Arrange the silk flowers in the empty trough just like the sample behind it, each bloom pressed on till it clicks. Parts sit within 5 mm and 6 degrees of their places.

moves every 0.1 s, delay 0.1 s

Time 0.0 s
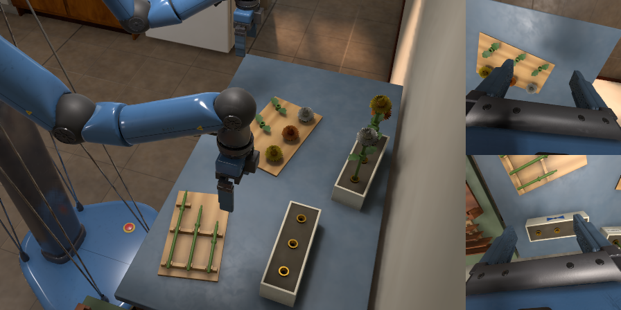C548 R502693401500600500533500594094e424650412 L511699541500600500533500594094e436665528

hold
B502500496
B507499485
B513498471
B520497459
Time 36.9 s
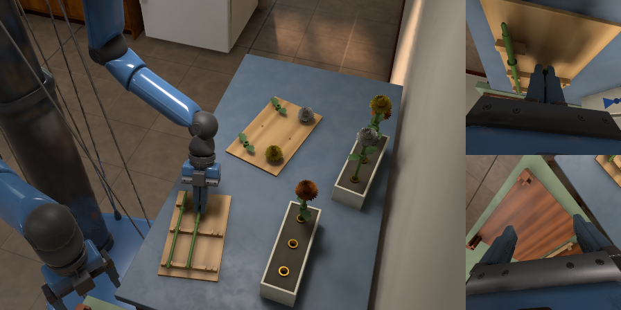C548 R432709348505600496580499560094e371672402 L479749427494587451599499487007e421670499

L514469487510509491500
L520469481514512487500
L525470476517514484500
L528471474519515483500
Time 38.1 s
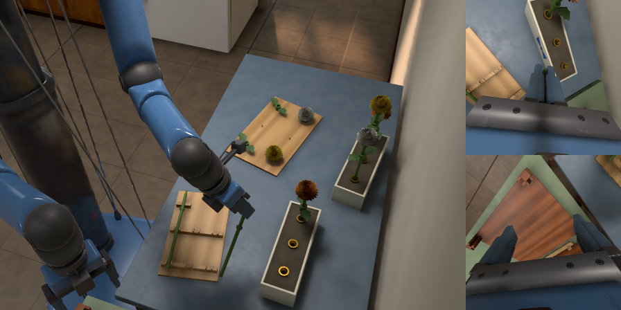C548 R432709348505600495580499560094e371672402 L511707397551586510555476420007e447668465

L528469472519515481500
L527476473519515482500
L525483474517515483500
L521490478514513485500
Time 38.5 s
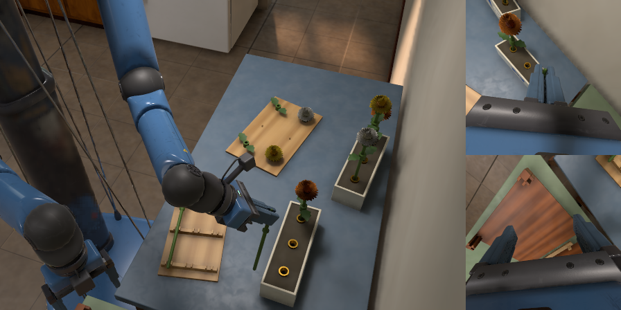C548 R432709348505600496580499560094e371672402 L524694383577561517527492404007e451661448

L514496485510509489500
L508499492506505494500
hold
hold
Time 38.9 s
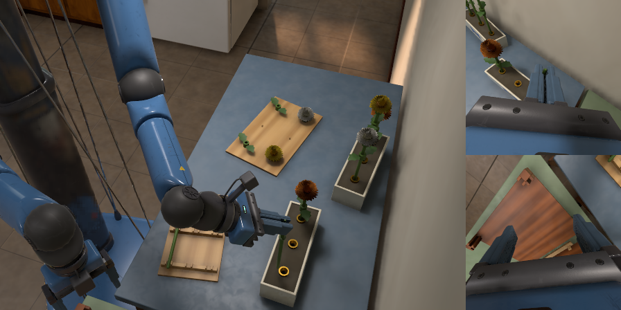C548 R432709348505600496580499560094e371672402 L528693378585551515518500402007e452659444

hold
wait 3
L500500501
hold
hold
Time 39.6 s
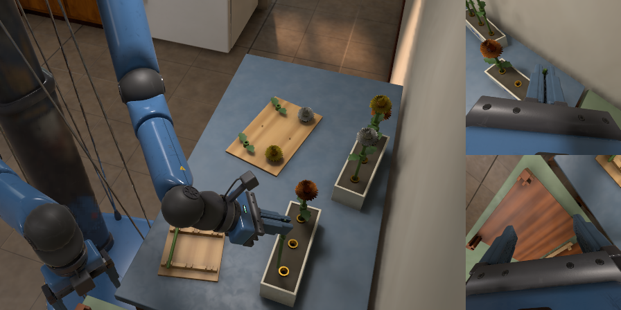C548 R432709348505600496580499560094e371672402 L528693379585551515518500402007e451659445

hold
L505502502
L509505503
L508508503
L505510502
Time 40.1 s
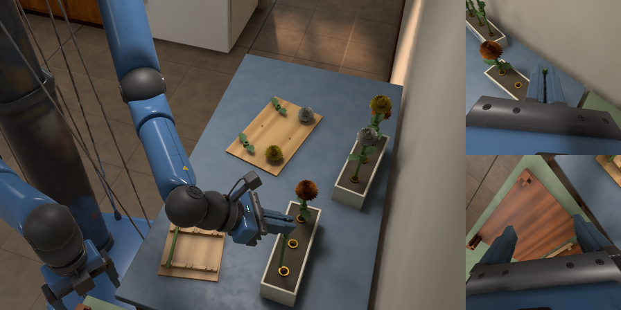C548 R432709348505600496580499560094e371672402 L530694379585551515518500402007e452659445

L503512501
L501514500
L500519500
L499523500
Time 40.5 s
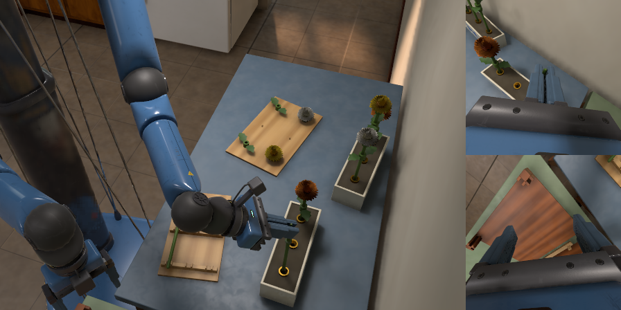C548 R432709348505600496580499560094e371672402 L532700380585551515518500402007e453659444

L500521501
L500517501
L500511501
L500506501
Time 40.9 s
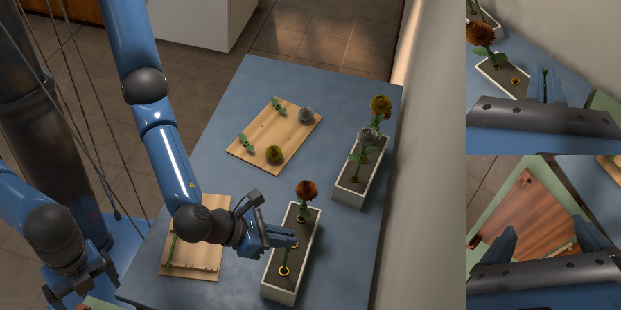C548 R432709348505600496580499560094e371672402 L532709380585551515518499402007e454657443

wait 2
L499500501
hold
L500500501501500500519
L500500501
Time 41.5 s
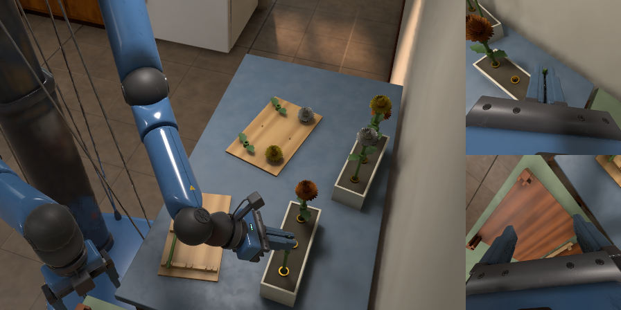C548 R432709348505600496580499560094e371672402 L532711380585551515518499402007e454657442

hold
hold
hold
hold
L499499499
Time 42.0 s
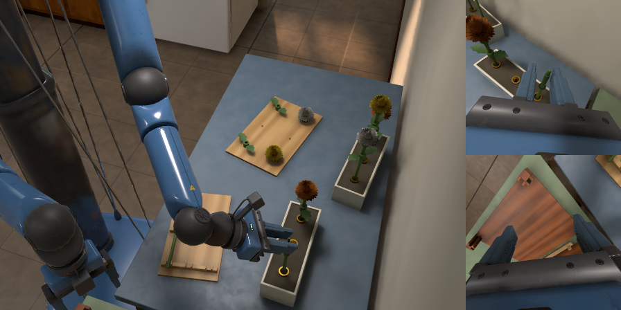C548 R432709348505600496580499560094e371672402 L532711380585551515518500402026e454657442

L495496499
L490493499
L484490502499498500500
L479489508497496501500
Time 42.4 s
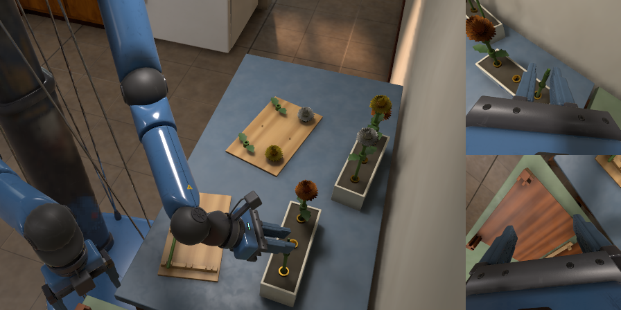C548 R432709348505600496580499560094e371672402 L530709379585551515518500402026e453658443

L480495522494491503500
L483503538491485505500
L487510550487480506500
L491515557485477507500
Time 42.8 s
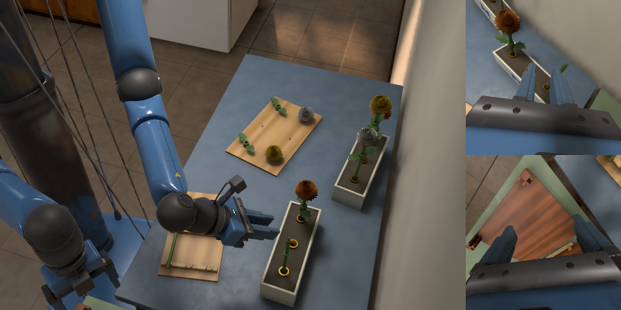C548 R432709348505600496580498560094e371672402 L521707389580556522531492405026e449663451

L493518559485476508500
L494519559485476508503
L495520559486476508500
L496520558486476508500
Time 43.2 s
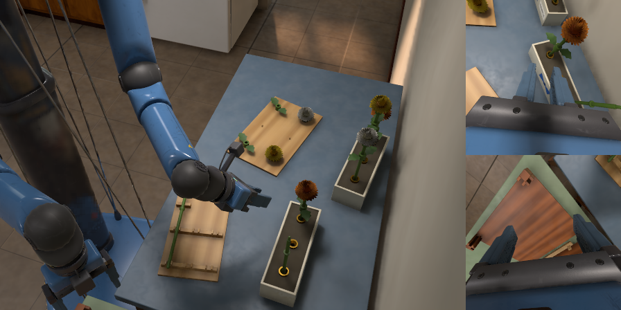C548 R432709348505600496580499560094e371672402 L518715414563571532563478426026e446669467

L496520557485477508500
L496520556485477507500
L496520556486476507500
L496519555486476508500
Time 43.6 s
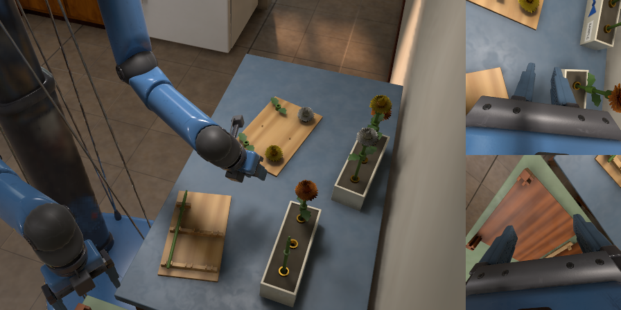C548 R432709348505600496580498560094e371672402 L516724439541585533587474459029e441672482

L495518555486477508500
L494518555486477507500
L494519554485476507500
L494518553485476507500
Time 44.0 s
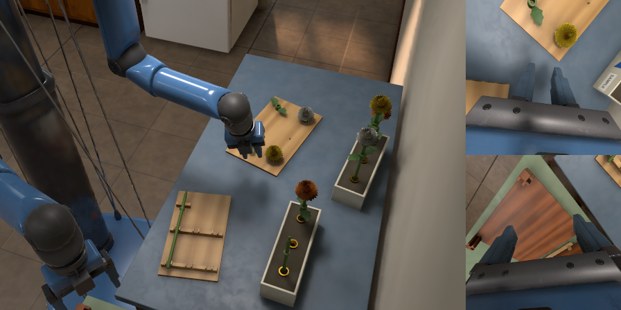C548 R432709348505600496580498560094e371672402 L514733467517596521598482503029e432672491

L495518551486478507500
L496519547488480507500
L497521536491484505500
L498522524494489503500
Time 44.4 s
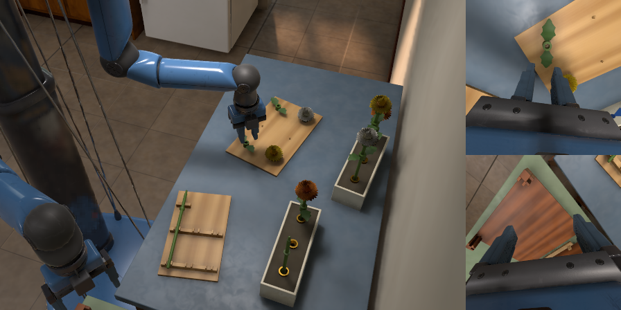C548 R432709348505600496580498560094e371672402 L512741486504600505594495534029e431672489

L499519512498495502500
L500512504
L500506500
L500502500500500500500
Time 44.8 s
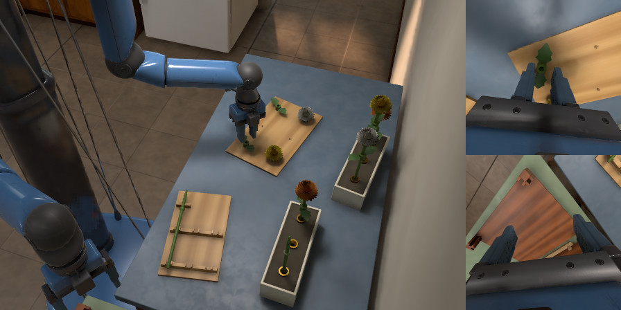C548 R432709348505600496580499560094e371672402 L511749493500600500590500544029e433672489

hold
hold
hold
hold
L500499499
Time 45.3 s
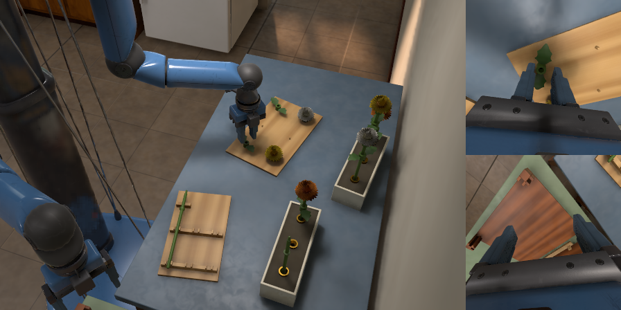C548 R432709348505600496580499560094e371672402 L511749493500600500590500544029e433672489

hold
hold
hold
L499506499
L499511497
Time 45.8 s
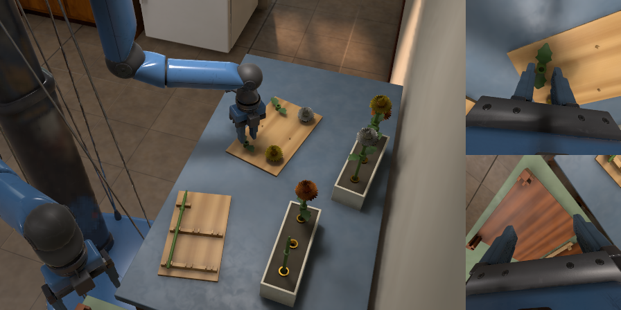C548 R432709348505600496580499560094e371672402 L511749493500600500590500544029e433672489

L499513497
L499513499
L500508500
hold
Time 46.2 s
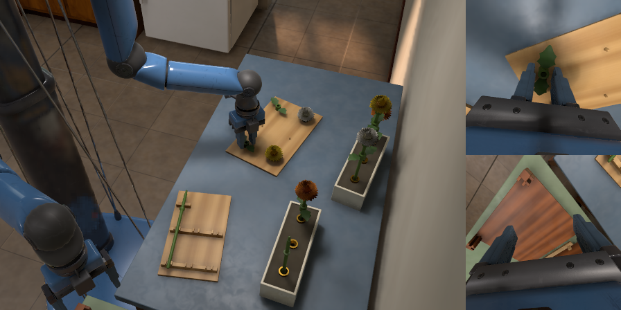C548 R432709348505600496580499560094e371672402 L511754492500600500590500544029e434672489

hold
hold
L500500500500500500497
hold
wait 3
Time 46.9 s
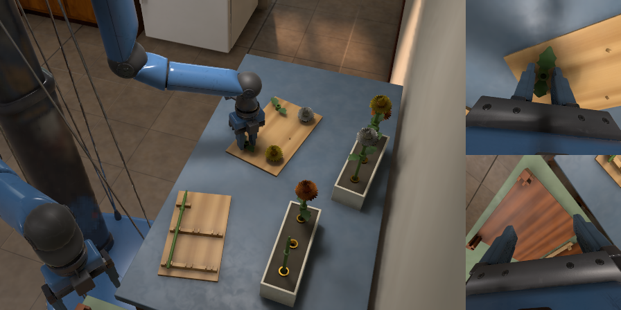C548 R432709348505600496580499560094e371672402 L511755492500600500590500544026e435672489

L500499500500500500497
hold
L500500500500500500497
hold
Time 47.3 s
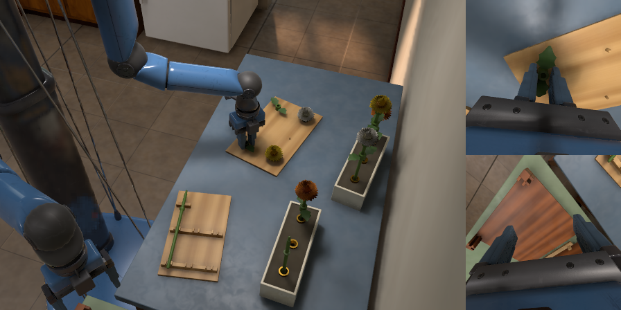C548 R432709348505600496580499560094e371672402 L511755492500600500590500544020e435672489

L500500500500500500497
hold
L500499500500500500497
hold
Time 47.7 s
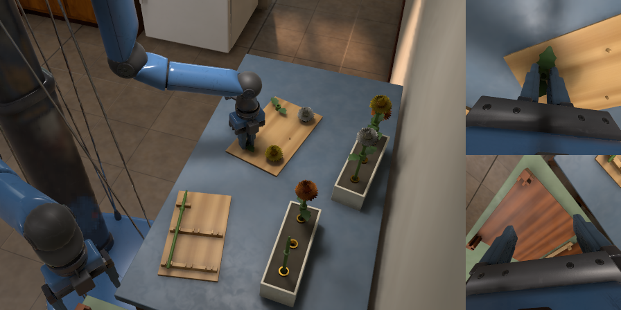C548 R432709348505600496580499560094e371672402 L511755492500600500590500544017e435672489

L500500500500500500497
L500497500
L500492500500500500497
L501485495500497500500
